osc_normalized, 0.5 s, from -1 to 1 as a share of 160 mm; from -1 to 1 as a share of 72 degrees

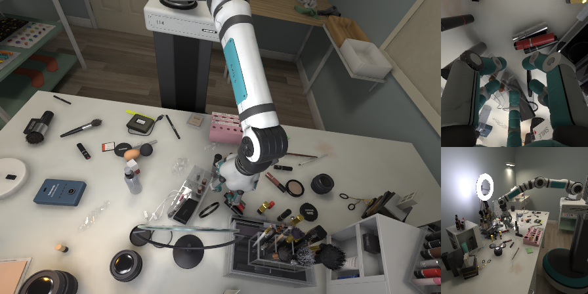R 703 253 116, -11 -10 -99, 88 -47 -5, 48, tips 0 -32 146, 30 -10 147, 19 26 146, -19 26 147, -30 -9 147. Base. Camera 973 160 661, -60 9 -80, -4 99 14

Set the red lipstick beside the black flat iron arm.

[0.016, -0.007, -0.041, 0.000, 0.000, 0.000, 0.40, 0.000, 0.000, 0.000, 0.000, 0.000, 0.000, 0.000, 0.000, 0.000, 0.000, 0.000, 0.000, 0.000, 0.000, 0.000, 0.000, 0.000, 0.000]
